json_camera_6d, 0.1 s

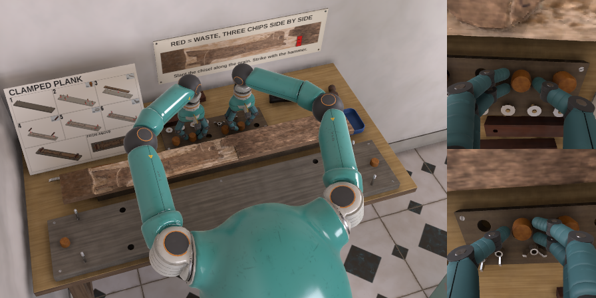R 64 -91 1850, 0 63 77, -96 23 -18, 30, tips 0 -24 145, 12 22 147, -12 23 146. L -109 -49 1814, -1 65 76, -96 22 -20, 29, tips 0 23 146, 12 -24 146, -12 -23 147. Base. Camera 1376, 0 -64 -77
{"right": {"position": [0.064, -0.091, 1.850], "rotation": [0.295, 0.739, -0.606, -0.955, 0.231, -0.184], "gripper": 0.030, "thumb": [0.000, -0.024, 0.145], "index": [0.012, 0.022, 0.147], "middle": [-0.012, 0.023, 0.146]}, "left": {"position": [-0.109, -0.049, 1.814], "rotation": [0.291, 0.732, -0.616, -0.957, 0.217, -0.195], "gripper": 0.029, "thumb": [0.000, 0.023, 0.146], "index": [0.012, -0.024, 0.146], "middle": [-0.012, -0.023, 0.147]}, "base": [0.000, 0.000, 0.000]}

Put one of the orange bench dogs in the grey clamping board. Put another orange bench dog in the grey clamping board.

{"right": {"position": [0.063, -0.091, 1.850], "rotation": [0.295, 0.739, -0.606, -0.955, 0.230, -0.184], "gripper": 0.021, "thumb": [0.000, -0.020, 0.145], "index": [0.012, 0.017, 0.147], "middle": [-0.012, 0.018, 0.146]}, "left": {"position": [-0.109, -0.049, 1.814], "rotation": [0.292, 0.732, -0.616, -0.956, 0.217, -0.195], "gripper": 0.021, "thumb": [0.000, 0.018, 0.146], "index": [0.012, -0.021, 0.146], "middle": [-0.012, -0.018, 0.147]}, "base": [0.000, 0.000, 0.000]}
